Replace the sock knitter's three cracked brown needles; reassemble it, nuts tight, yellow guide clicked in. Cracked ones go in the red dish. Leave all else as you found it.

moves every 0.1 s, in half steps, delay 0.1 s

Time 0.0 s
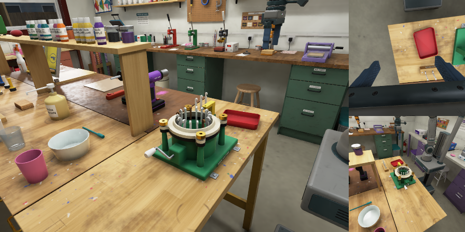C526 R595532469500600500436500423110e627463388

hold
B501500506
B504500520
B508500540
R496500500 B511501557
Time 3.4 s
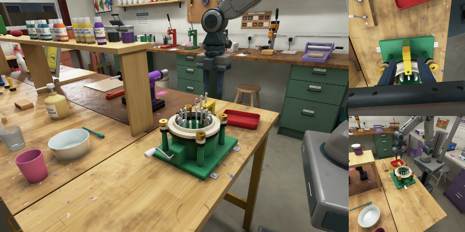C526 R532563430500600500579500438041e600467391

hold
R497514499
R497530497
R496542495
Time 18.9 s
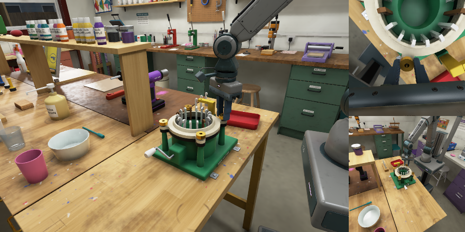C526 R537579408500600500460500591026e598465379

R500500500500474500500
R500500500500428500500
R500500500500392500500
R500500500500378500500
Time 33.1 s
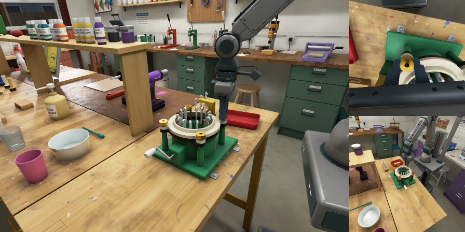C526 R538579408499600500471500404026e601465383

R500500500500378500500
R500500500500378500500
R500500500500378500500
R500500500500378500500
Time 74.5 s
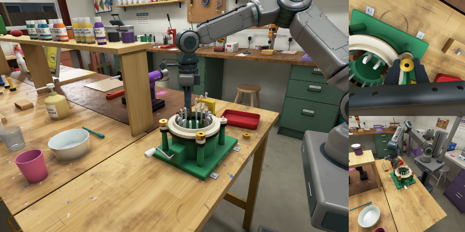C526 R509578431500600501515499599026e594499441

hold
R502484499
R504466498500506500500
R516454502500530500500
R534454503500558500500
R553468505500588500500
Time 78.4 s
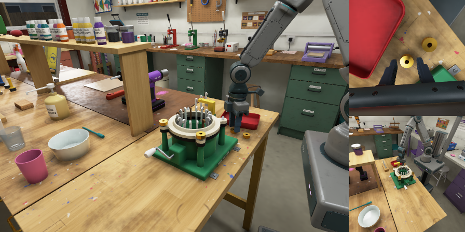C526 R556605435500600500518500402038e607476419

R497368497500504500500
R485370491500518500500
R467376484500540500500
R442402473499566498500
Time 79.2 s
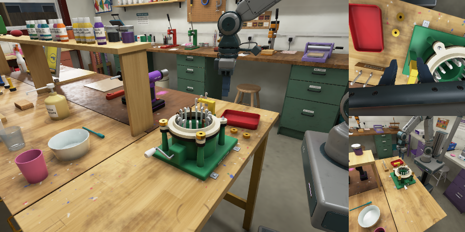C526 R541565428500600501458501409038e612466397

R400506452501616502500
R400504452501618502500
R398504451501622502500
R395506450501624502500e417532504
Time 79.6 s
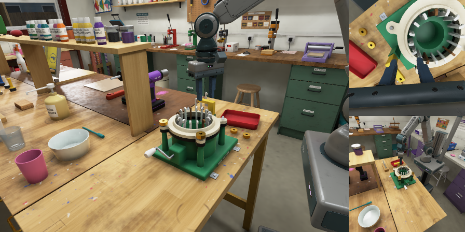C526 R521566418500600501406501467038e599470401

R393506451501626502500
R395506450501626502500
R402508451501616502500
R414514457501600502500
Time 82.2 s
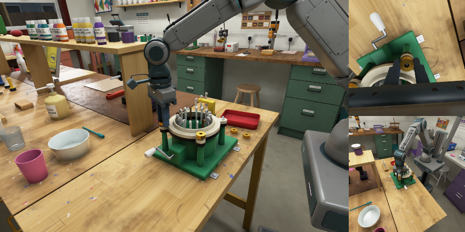C526 R487580402500600501451500587026e567485397

R500500500498404501500
R500500500498376501500e507510536
R499500498498376501500
R499500498498376501500
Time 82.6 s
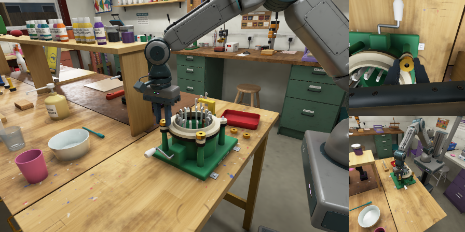C526 R487580402500600501409500541026e568486401

R499500498500376500500e504514540
R499500498500374500500
R500500500499374498500
R500500500499376498500
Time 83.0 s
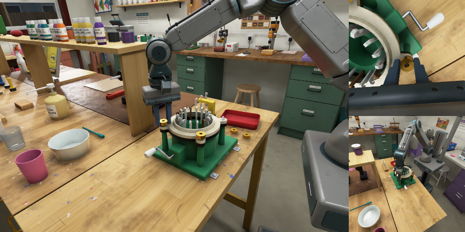C526 R487580402500600501410500456026e569489409

R502500499499376498500e503522538
R502500499499376498500
R502500499499376498500
R502500499499376498500e499528538
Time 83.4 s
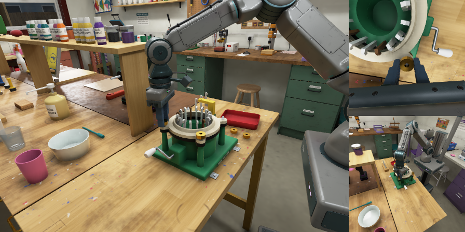C526 R487580402499600501465501406026e569493416

R502500499499374498500
R500500500499374498500
R500500500499376498500e497532534
R500500500500376500500
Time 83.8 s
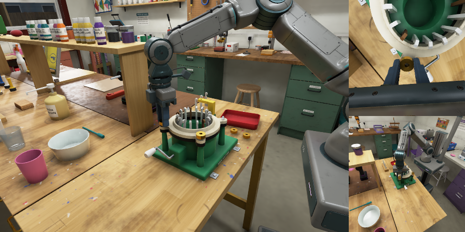C526 R487580402500600501549501413026e570498423

R500500500500376500500e499536533
R500500500500376500500
R501500502500376500500
R501500502500376500500e497534528
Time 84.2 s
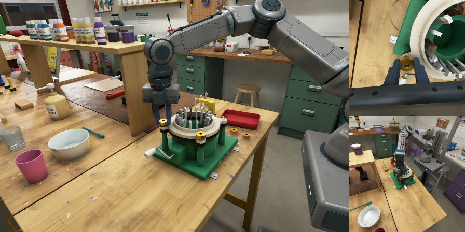C526 R487580402500600501600500491026e569505429

R501500502500376500500
R501500502500374500500
R499500503500382500500e495534519
R499500503500424500500
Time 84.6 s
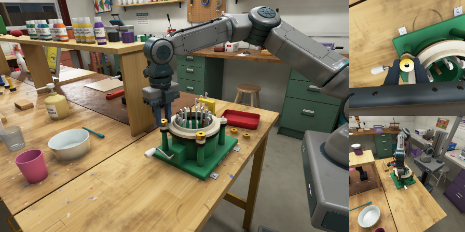C526 R487580402500600501571500570026e569511434

R499500503500468500500
hold
hold
R498500501500502500510
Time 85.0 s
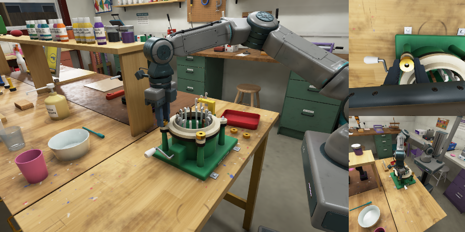C526 R487580402500600501552500585026e569514436

hold
R500500500
R501500497
R501500497500508500500
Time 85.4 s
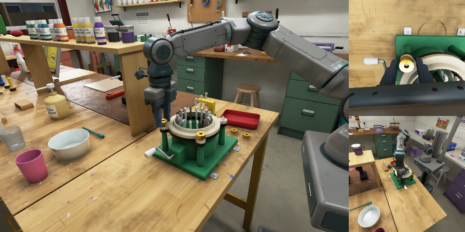C526 R487580403500600501553500585036e568514436

R499500498500546500500
R500500500500588500500e501478487
R500498500500614500500
R502500499500618500500e503470481
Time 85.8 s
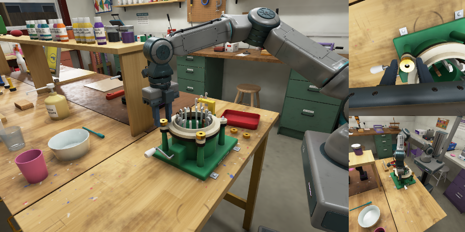C526 R487580402500600501582500558036e569512434

R500500500500618500500
R500500500500618500500
R500498500500620500500e502470475
R502498499500620500500
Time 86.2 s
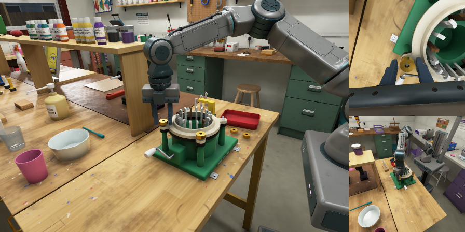C526 R487580402500600501598500479036e569505429

R500500500500618500500
R500500500500618500500e500472470
R500500500500618500500
R501500502500618500500
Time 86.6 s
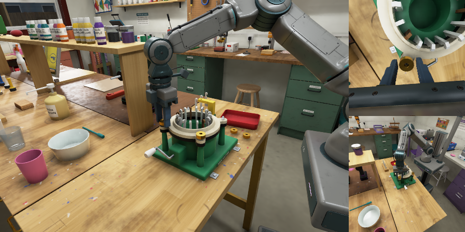C526 R487580402500600501550501414036e569499424

R500498500500618500500e499476468
R500498500500620500500
R500500500500620500500
R500500500500618500500e499478468
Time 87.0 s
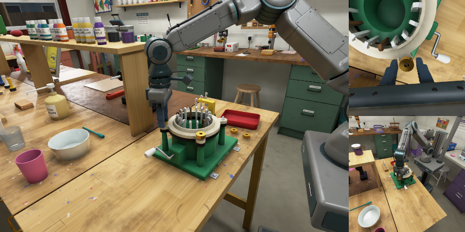C526 R487580402500600501480501402036e569494417

R501500497500618500500
R500500500500618500500
R500500500500618500500e499484468
R500500500500618500500
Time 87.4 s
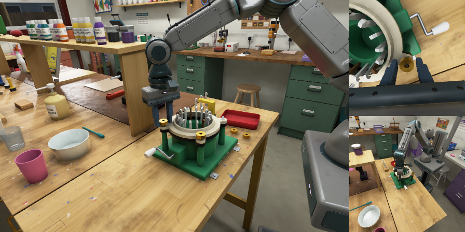C526 R487580402500600501410500457036e569490410

R501500502500618500500
R500498500500614500500e497488469
R500498500501590502500
R501500502500562500464
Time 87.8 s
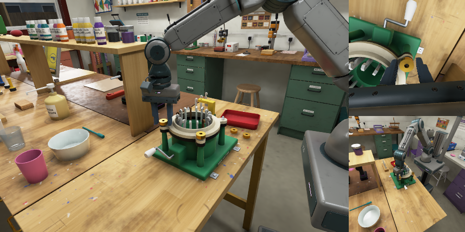C526 R487579402500600500406500535036e568487403

R503500501500532500500
hold
R500500500
R500500500502490499500
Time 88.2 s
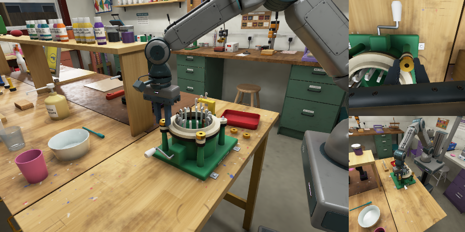C526 R487579402500600500416500554026e568486401

R500500500500452500500
R500500500500408500500e504510529
R500500500500382500500
R500500500500378500500
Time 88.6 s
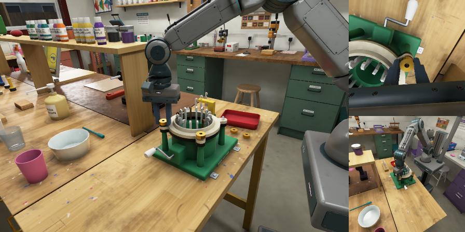C526 R487579402500600501403500525026e568487403

R500500500500378500500e503516538
R500500500500376500500
R500500500499376498500
R500500500499378498500e502522539
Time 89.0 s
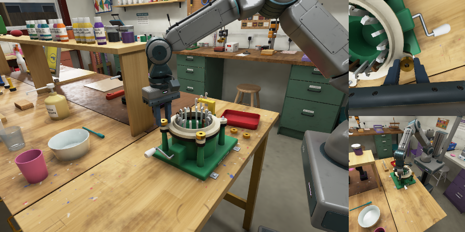C526 R487580402499600501425500434026e569490411

R500500500499378498500
R500500500500378500500
R500500500500376500500e501528537
R500500500500376500500
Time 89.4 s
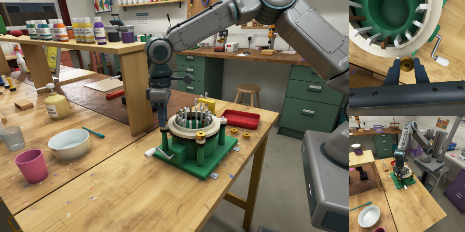C526 R487580402500600501500501400026e569494418

R500500500500378500500
R500500500500378500500e499530533
R500500500500376500500
R500500500499376498500
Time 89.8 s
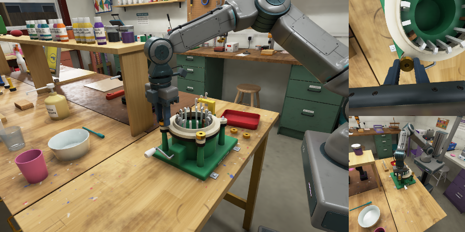C526 R487580402500600501575501434026e570500425

R500500500499378498500e497534528
R500500500500378500500
R500500500500378500500e497538528
R500500500500376500500
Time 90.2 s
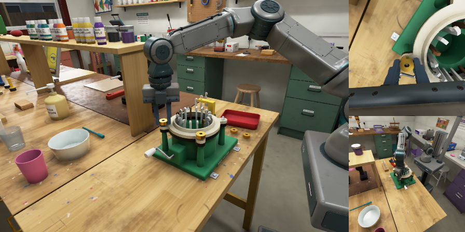C526 R487580402500600501599500514026e569506430

R500500500500376500500
R500500500500384500500e493532518
R500500500500426500500
R500500500500470500500
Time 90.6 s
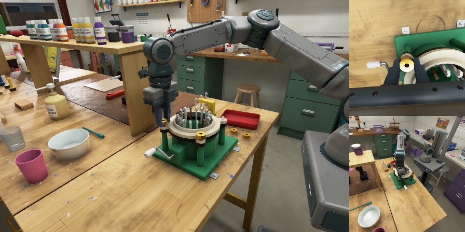C526 R487580402500600501558499582026e569513435

hold
hold
R500500500500500500510
hold
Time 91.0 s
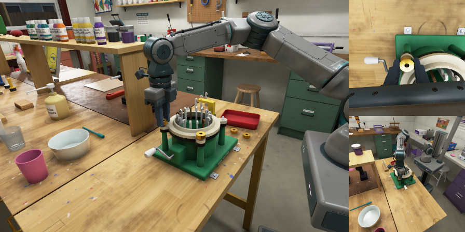C526 R487580402500600501553499585029e568514436

hold
hold
R500500500500508500500
R500500500500546500500
R500498500500588500500e501478487
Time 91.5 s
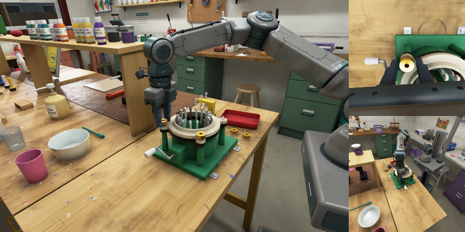C526 R487580402500600501557499582036e568514436

R500498500500612500500
R500500500500618500500
R500500500500620500500e503468477
R501500497500618500500
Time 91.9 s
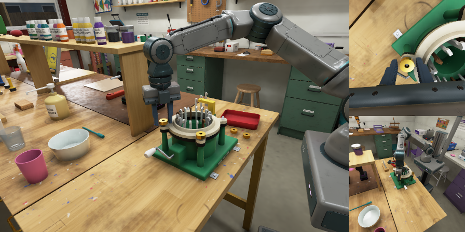C526 R487580402500600501595500530036e569509432

R500500500500618500500
R500500500500618500500e501470473
R500498500500620500500
R501500502500620500500
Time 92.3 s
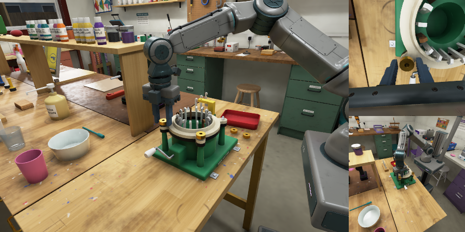C526 R487580402500600501581500441036e569502427

R500498500500618500500e501474471
R500500500500618500500
R500500500500618500500
R500500500500618500500e501476467
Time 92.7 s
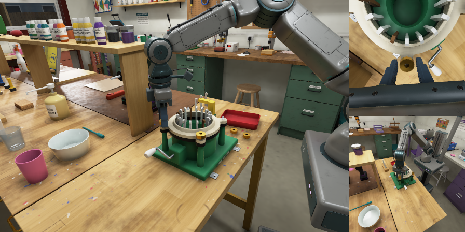C526 R487580402500600501511501401036e569497421

R501498497500618500500
R500500500500618500500
R500498500500618500500e499480468
R500500500500618500500
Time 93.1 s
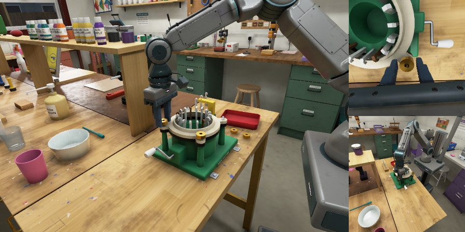C526 R487579402500600501435500424036e569492413

R501500502500620500500
R500500500500620500500e496484467
R501500497500618500500
R501500502500614500500
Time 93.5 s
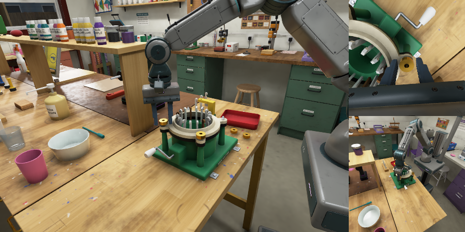C526 R487579402500600500401500487036e568488407

R500500500502590499500e499492477
R500500500502560499464
R500500500500530500500
hold
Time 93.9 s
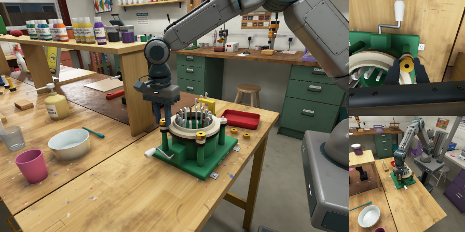C526 R487579402500600501414500551026e568487402

hold
R501498502500492500500
R501500502500452500500
R501498502500408500500
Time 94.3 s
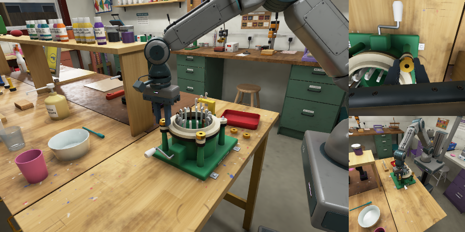C526 R487579402500600500414500552026e568487402

R500498500500382500500e506512534
R500498500500378500500
R500498500500378500500
R500498500500378500500e503518538
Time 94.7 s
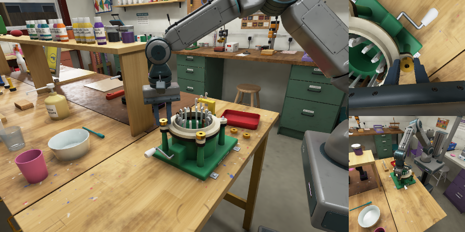C526 R487579402500600501404500472026e569489407

R500498500500376500500
R500498500500376500500
R500498500500378500500
R498498501499378498500e499526538
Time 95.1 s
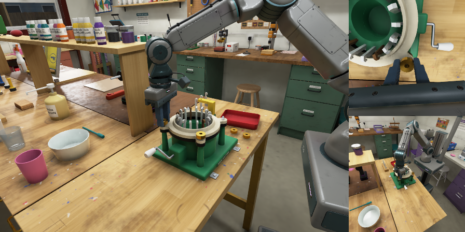C526 R487579402500600501458501409026e569492414

R498498501499378498500
R498498501500376500500
R498498501500376500500e500530535
R499498498500376500500
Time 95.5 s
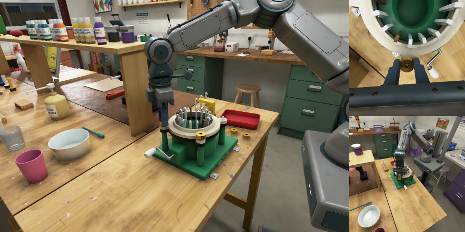C526 R487580402500600501542501409026e570497421

R499498498498378501500
R499498498500378500500e498534529
R499498498500378500500
R499498498499376498500
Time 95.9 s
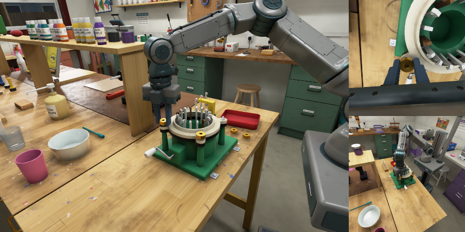C526 R487580402500600501596500471026e570503428

R499498498499376498500e496534526
R499498498499376498500
R499498498499378498500
R502498499499386498500e495534519
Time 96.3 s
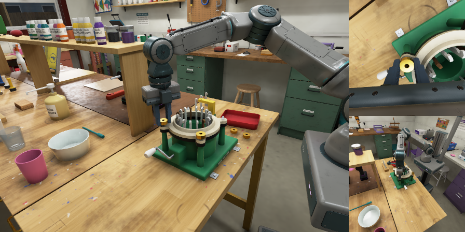C526 R487580402500600501584499554026e569510433

R502498499499424498500
hold
R502498499500494500500
hold
